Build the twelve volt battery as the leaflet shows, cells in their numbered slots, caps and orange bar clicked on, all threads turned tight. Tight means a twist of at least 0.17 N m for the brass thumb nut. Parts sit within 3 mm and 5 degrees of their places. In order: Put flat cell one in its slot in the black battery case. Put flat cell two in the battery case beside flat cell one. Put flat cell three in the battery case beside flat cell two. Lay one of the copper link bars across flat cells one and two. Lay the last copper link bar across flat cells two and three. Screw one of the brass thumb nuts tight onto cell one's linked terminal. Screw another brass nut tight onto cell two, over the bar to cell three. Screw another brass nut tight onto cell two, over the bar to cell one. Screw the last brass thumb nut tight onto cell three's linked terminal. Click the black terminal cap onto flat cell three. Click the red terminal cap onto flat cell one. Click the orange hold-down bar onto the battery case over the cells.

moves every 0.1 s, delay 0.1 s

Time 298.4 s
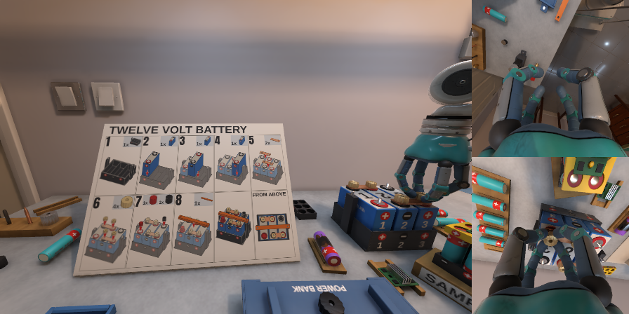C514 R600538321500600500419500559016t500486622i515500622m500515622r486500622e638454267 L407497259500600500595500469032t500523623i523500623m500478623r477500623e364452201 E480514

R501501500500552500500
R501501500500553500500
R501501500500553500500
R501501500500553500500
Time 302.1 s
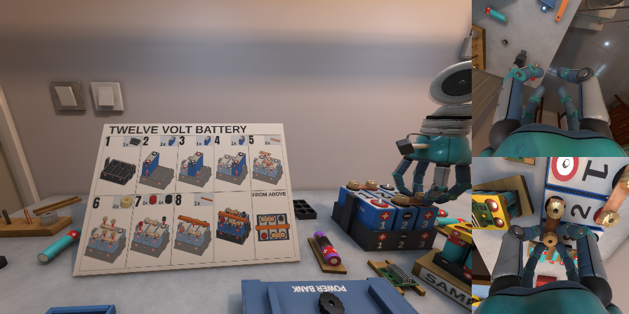C514 R599538321500600500545500589030t500478623i522500623m500522623r478500623e638455267 L407497259500600500595500469032t500523623i523500623m500478623r477500623e364452201 E480514

R500498499500440500500
R500499499500440500500
R500499500500439500500
R500499500500440500500
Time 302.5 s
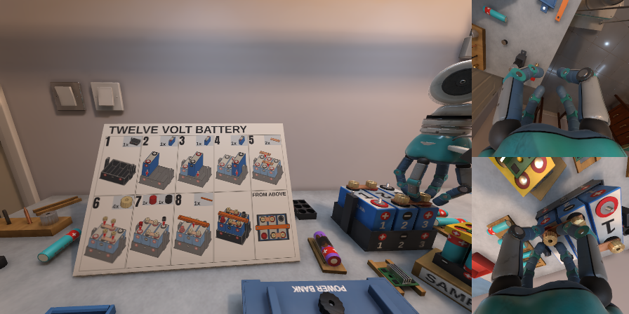C514 R599538321500600500460500591030t500478623i522500623m500522623r478500623e638454267 L407497259500600500595500469032t500523623i523500623m500478623r477500623e364452201 E480514

R500499500500440500500
R500499499500440500500
R501499499500440500500
R501499499500440500500
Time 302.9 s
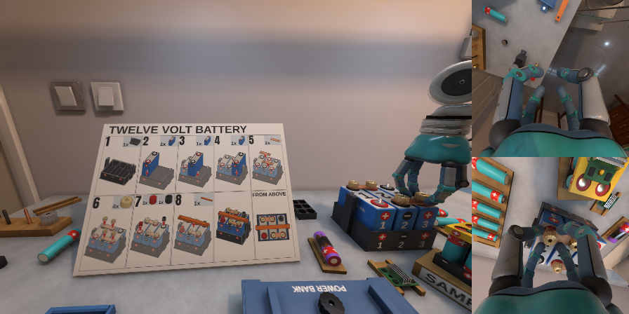C514 R599538321500600500404500526030t500478623i522500623m500522623r478500623e638455267 L407497259500600500595500469032t500523623i523500623m500478623r477500623e364452201 E480514

R500499500500439500500
R500498500500440500500
R500499499500440500500
R500499499500440500500
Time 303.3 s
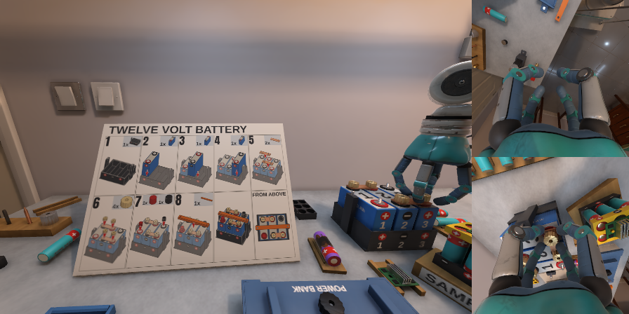C514 R599538321500600500419500442030t500478623i522500623m500522623r478500623e638455267 L407497259500600500595500469032t500523623i523500623m500478623r477500623e364452201 E480514

R500499499500440500500
R500499500500441500500
R500499500500448500500
R500498500500456500500
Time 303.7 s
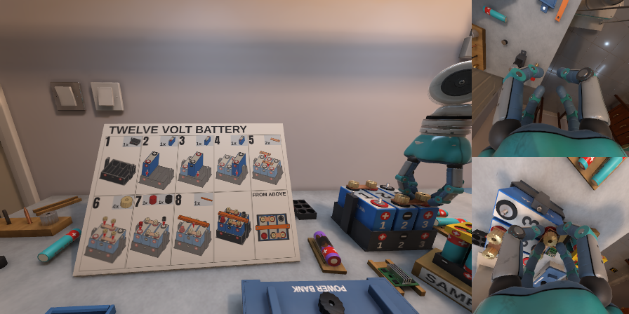C514 R599538321500600500482500402030t500478623i522500623m500522623r478500623e638455267 L407497259500600500595500469032t500523623i523500623m500478623r477500623e364452201 E480514

R500499499500465500500
R500499499500474500500
R500499499500485500500
hold
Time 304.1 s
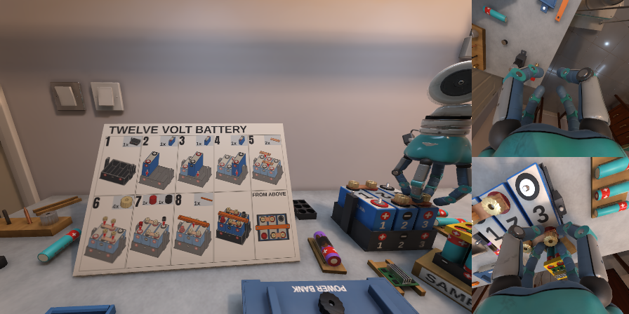C514 R599538321500600500545500411030t500478623i522500623m500522623r478500623e638455267 L407497259500600500595500469032t500523623i523500623m500478623r477500623e364452201 E480514

hold
R501499500500503500500t500505500i496500500m500496500r504500500
R501499500500506500500m500495500r505500500
R500499499500511500500t500505500i495500500m500495500r505500500
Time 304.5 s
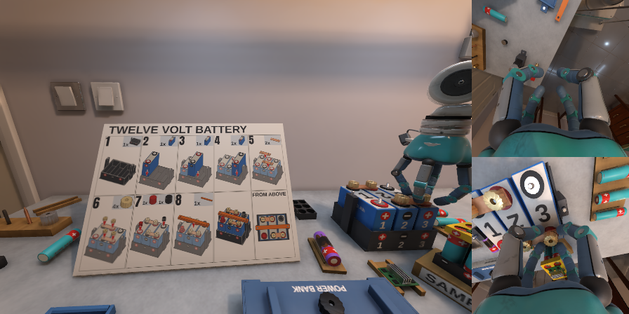C514 R599538321500600500549500413030t500478623i522500623m500522623r478500623e638455267 L407497259500600500595500469032t500523623i523500623m500478623r477500623e364452201 E480514

R500499499500517500500t500505500i495500500m500495500r505500500
R500498500500527500500i495500500m500496500r504500500
R500499500501537500500t500505498i494500497m500493497r507500497
R500499499501546500500t500509494i487500493m500486492r514500492
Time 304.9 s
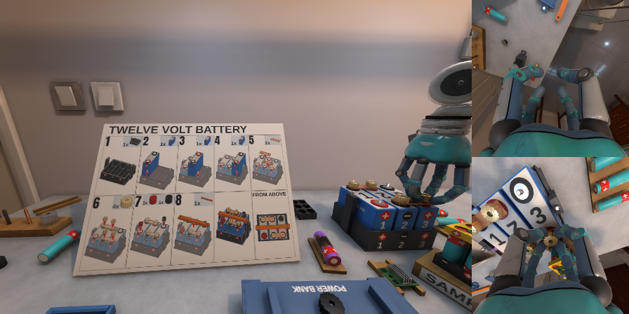C514 R599538321500600500524500403019t500484624i517500624m500517624r483500624e638455267 L407497259500600500595500469032t500523623i523500623m500478623r477500623e364452201 E480514

R500499499500552500500t500511493i485500491m500483490r516500490
R500498499500555500500t500511493i485500491r516500490
R500498499500556500500t500512494i484500491m500483491r517500491
R500498499500555500500m500483490
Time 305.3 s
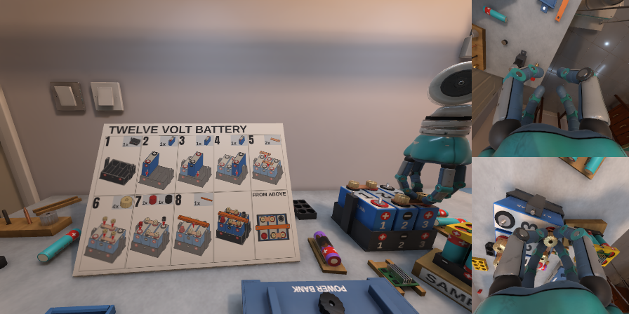C514 R599538321500600500452500412016t500485622i515500622m500515622r485500622e638455267 L407497259500600500595500469032t500523623i523500623m500478623r477500623e364452201 E480514

R500497499500556500500r517500490
R500497499500556500500
R500498500500556500500
R500497500501556500500
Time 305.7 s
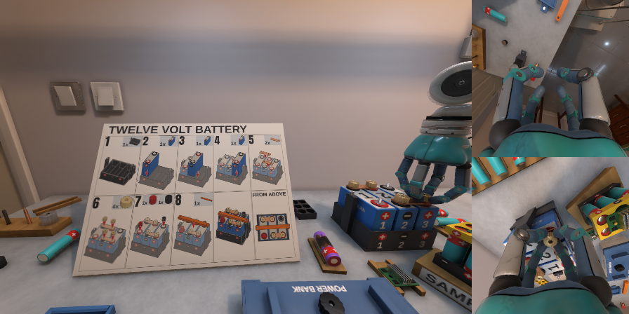C514 R599538321500600500403500474016t500485623i515500622m500515622r485500622e638455267 L407497259500600500595500469032t500523623i523500623m500478623r477500623e364452201 E480514

R500497499501556500500
R500497500500556500500
R500497500500556500500
R500497500500556500500
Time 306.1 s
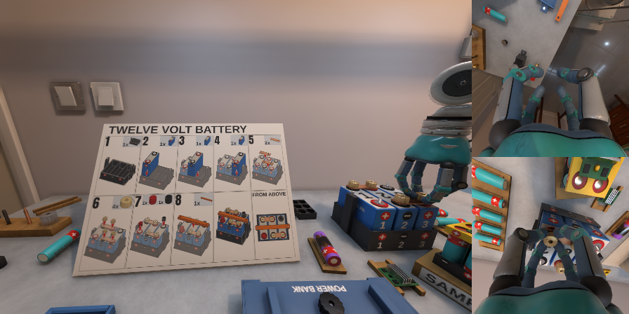C514 R599538321500600500410500544016t500485623i515500622m500515622r485500622e638455267 L407497259500600500595500469032t500523623i523500623m500478623r477500623e364452201 E480514

R500497500500556500500
R500497500500556500500
R500497500500555500500
R500497500500556500500
